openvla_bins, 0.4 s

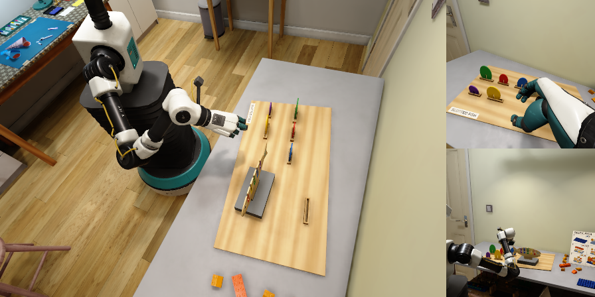R 42 -86 853, 35 12 93, 91 20 -36, 35, tips 15 21 124, 23 72 126, 6 72 125, -10 40 66, -21 39 60. Base. Camera 864, -14 -53 -84

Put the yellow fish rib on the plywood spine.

169 110 139 133 123 121 95 128 128 128 128 128 128 128 128 128 128 128 128 128 128 128 128 128 128
